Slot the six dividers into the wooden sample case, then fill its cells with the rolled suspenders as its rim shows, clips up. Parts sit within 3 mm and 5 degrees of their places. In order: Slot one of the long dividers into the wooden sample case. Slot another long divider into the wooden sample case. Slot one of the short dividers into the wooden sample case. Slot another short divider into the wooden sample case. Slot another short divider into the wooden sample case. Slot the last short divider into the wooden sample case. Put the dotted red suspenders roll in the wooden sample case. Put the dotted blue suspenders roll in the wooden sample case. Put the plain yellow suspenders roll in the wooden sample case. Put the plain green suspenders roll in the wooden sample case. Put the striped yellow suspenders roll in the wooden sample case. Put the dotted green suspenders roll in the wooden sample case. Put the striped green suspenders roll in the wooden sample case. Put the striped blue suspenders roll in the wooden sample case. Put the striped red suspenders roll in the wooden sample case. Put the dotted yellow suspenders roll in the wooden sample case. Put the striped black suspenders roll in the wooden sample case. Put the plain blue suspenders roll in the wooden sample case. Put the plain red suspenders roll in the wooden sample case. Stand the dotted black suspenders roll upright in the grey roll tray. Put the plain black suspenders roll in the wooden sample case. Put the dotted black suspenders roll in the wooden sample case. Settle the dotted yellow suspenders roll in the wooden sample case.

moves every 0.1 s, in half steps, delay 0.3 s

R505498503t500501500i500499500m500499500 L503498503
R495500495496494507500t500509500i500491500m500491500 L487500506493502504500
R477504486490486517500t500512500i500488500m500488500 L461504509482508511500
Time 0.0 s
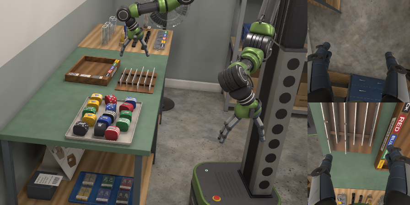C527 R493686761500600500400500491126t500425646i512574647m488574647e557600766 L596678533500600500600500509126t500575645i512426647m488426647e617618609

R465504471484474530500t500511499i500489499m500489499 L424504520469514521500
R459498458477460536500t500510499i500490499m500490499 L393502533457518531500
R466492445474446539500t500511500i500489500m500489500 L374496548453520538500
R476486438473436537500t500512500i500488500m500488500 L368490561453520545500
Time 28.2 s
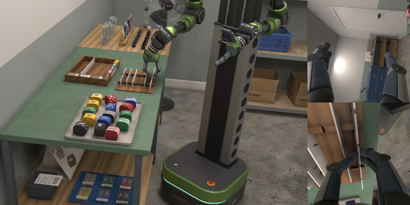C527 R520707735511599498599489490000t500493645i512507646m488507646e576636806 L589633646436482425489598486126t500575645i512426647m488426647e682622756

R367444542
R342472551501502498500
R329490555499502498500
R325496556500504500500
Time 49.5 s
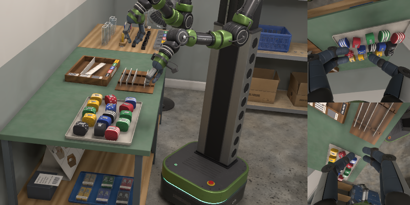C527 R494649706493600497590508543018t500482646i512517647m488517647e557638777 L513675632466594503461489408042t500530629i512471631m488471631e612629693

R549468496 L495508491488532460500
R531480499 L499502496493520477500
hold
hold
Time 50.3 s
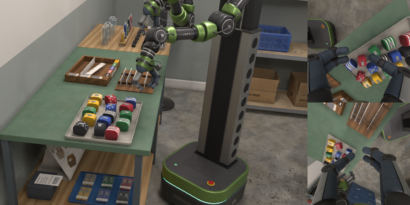C527 R509638703487599493586514548018t500482646i512517647m488517647e560638778 L511680628509599493429501430042t500530629i512471631m488471631e594617686

hold
L504500501
hold
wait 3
B501501495
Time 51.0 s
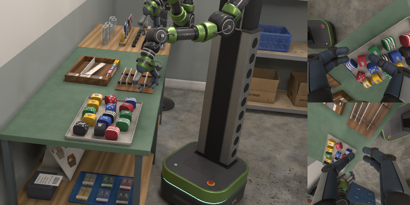C527 R509638703488599493586514548018t500482646i512517647m488517647e560638778 L512681628509599493429501430042t500530629i512471631m488471631e595617686

B502503486
B503505476
L502498499 B504507467
B506509458
B508511449
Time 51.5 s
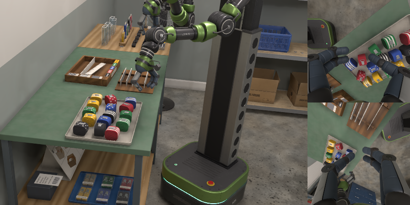C527 R508638704487599493587514547018t500482646i512517647m488517647e560638778 L509681629509599492428501431042t500530629i512471631m488471631e593617686

B509513442
B509514435
B510514430
B511515425
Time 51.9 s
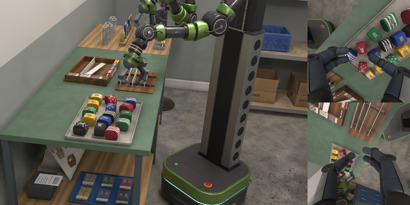C527 R502638714487599495592514536018t500482646i512517647m488517647e563638781 L495680639508599491420501440042t500530629i512471631m488471631e585617685

B512516422
B512517419
B512517418
B512517418
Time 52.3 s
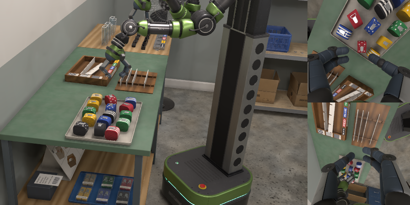C527 R496638731486599498598514516018t500482646i512517647m488517647e569638784 L473680660506599490409501458042t500530629i512471631m488471631e571617686

B512517420
B512516423
B511515427
B510514431
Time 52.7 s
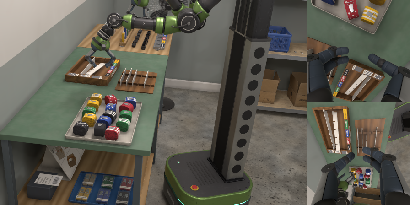C527 R493638754486599501599514492018t500482646i512517647m488517647e576638787 L453681690504599489402501481042t500530629i512471631m488471631e554617692

B509513437
B508512444
B507510453
B506508461
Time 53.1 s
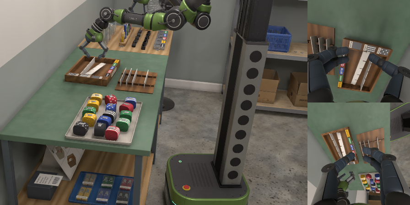C527 R495638774486599504594514470018t500482646i512517647m488517647e584638788 L442681720501599488400501503042t500530629i512471631m488471631e541617700

B504506470
B502505480
B501502490
hold
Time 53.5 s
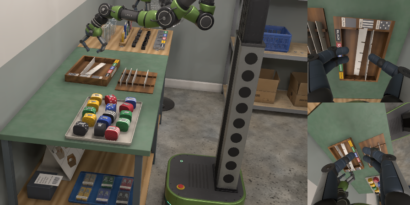C527 R498638787487599506589514457018t500482646i512517647m488517647e589638788 L438681741499599488402501518042t500530629i512471631m488471631e534617707

hold
hold
hold
hold
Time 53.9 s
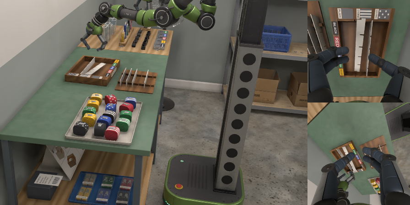C527 R500638790487599507587514453018t500482646i512517647m488517647e590638788 L438681747499599488402501522042t500530629i512471631m488471631e532617709

R501500498 L501500498
R504510499e498510501 L504510499e496508501
R504526499e498528501 L504526499e496526501
R504544499e498544501 L504544499e496542501
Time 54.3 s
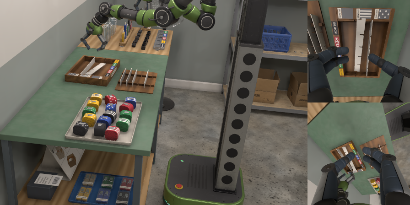C527 R500638790487599507587514453018t500482646i512517647m488517647e590638788 L438681747499599488402501522042t500530629i512471631m488471631e532617709

R502558499e502552499 L502558499e496548501
R502562499e504554501 L502562499e494548502
R502558499e502552501 L502556499e496548501
R501552498e498552501 L502550499e496548501
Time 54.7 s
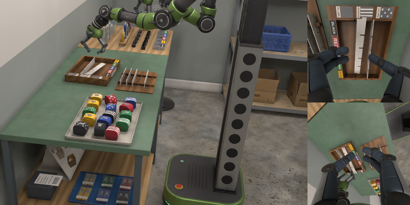C527 R500643790487599507587514453018t500482646i512517647m488517647e590642788 L438686747499599488402501522042t500530629i512471631m488471631e532621709

R501540498e489550499 L501538498e498550501
Re487538498 L501522498e498536501
hold
hold
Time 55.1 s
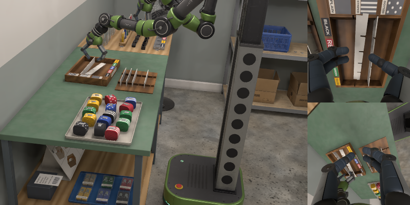C527 R500654790488599507587514453018t500482646i512517647m488517647e591651788 L438696747499599488402501522042t500530629i512471631m488471631e532629709

hold
R504500499
hold
hold
L502526491500498500500
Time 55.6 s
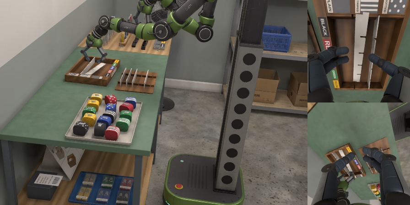C527 R500655790487599507587514453018t500482646i512517647m488517647e590656788 L438698747499599488402501522042t500530629i512471631m488471631e532634709

L499552484500496500500
L501566483
L501558489
L503544497
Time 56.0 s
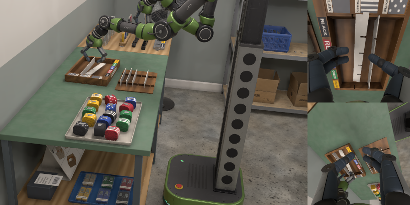C527 R500656790487599507587514453018t500482646i512517647m488517647e590656788 L438698747499599488402501522042t500530629i512471631m488471631e532634709

L504530499
L504520499
L506514498
hold
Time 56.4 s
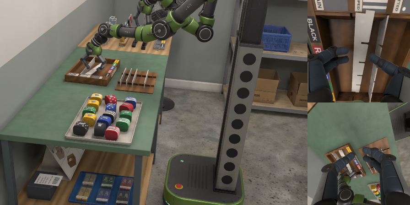C527 R500656790487599507587514453018t500482646i512517647m488517647e590656788 L438709745499599488402502520042t500530629i512471631m488471631e530633709

hold
hold
hold
L504502499t500495500i500505500m500505500
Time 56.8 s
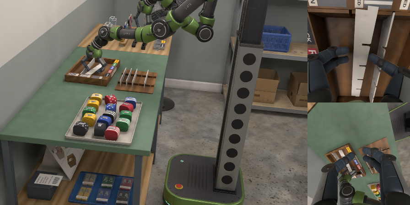C527 R500656790487599507587514453018t500482646i512517647m488517647e590656788 L438712745499599488402501520042t500530629i512471631m488471631e530632709

hold
L504502499t500495500i500505500m500505500
Lt500495500i500505500m500505500
Lt500495500i500505500m500505500
Lt500501500i500501500m500505500
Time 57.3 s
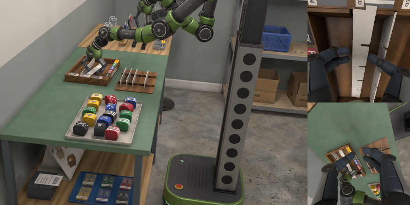C527 R500656790487599507587514453018t500482646i512517647m488517647e590656788 L438713745499599488402501520035t500526629i512474631m488474631e530633709

Lt500498499i500501499m500501499
Lt500496497i500503498m500502498
L501494498t500493497i500504498m500503498
L501486496
L503478495
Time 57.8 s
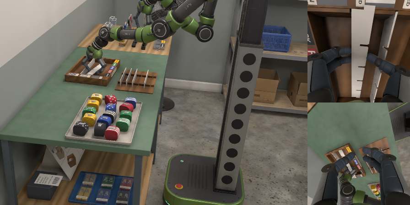C527 R500656790487599507587514453018t500482646i512517647m488517647e590656788 L438713745499599488402501520030t500525630i512477631m488479631e530633709

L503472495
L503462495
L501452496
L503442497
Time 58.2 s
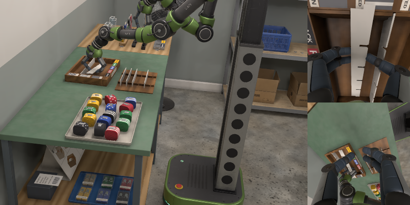C527 R500656790487599507587514453018t500482646i512517647m488517647e590656788 L438711745499599488402501520028t500523629i512478630m488478630e530633709

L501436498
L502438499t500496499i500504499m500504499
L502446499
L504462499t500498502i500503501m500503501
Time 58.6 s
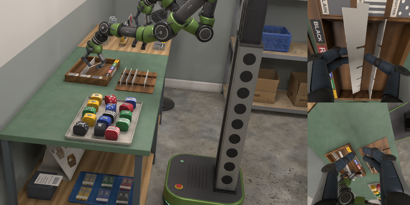C527 R500656790487599507587514453018t500482646i512517647m488517647e590656788 L438704744499599488402501520023t500520628i512480630m488480630e532635707

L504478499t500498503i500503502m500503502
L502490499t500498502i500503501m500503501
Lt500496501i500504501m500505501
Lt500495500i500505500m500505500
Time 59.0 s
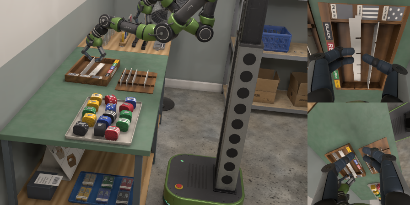C527 R500656790487599507587514453018t500482646i512517647m488517647e590656788 L438695744499599488402501520016t500516627i512483629m488484629e533636707

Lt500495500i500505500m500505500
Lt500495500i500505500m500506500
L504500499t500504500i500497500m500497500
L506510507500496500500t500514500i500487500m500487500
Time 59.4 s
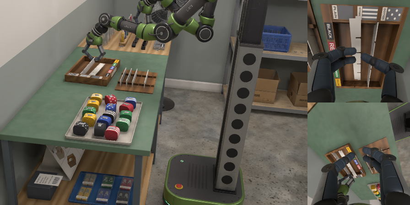C527 R500656790487599507587514453018t500482646i512517647m488517647e590656788 L438694744499599488402501520007t500512629i512487631m488488631e533636707

L511522516500490500500t500518500i500481500m500480500
L516534527500486500500t500515500
L520542532498482501500t500509500
L516548527498486501500
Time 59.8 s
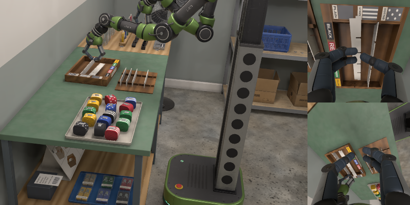C527 R500656790487599507587514453018t500482646i512517647m488517647e590656788 L438694744499599488402501520010t500514630i512487631m488487631e533636707

L509550516
L505548505
L502542499
L501536498
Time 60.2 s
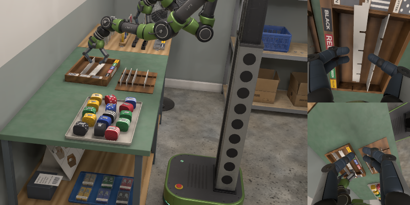C527 R500656790487599507587514453018t500482646i512517647m488517647e590656788 L441701749500599488401502511040t500529630i512472631m488472631e532634711

L503532497
L504526499
L502518499
L502510499
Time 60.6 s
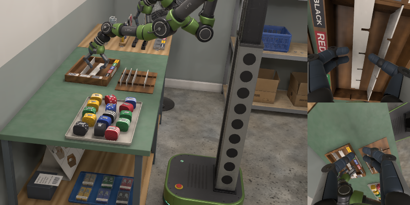C527 R500656790487599507587514453018t500482646i512517647m488517647e590656788 L441709750501599487400502510041t500530630i512472631m488472631e531632712

hold
L503502497
hold
hold
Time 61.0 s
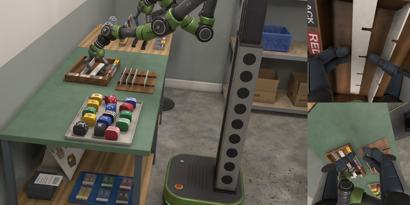C527 R500656790487599507587514453018t500482646i512517647m488517647e590656788 L441713750500599487400502510041t500530630i512472631m488472631e529630713

hold
Lt500496500i500504500m500504500
Lt500495500i500505500m500506500
Lt500495500i500505500
Lt500495500i500505500m500506500
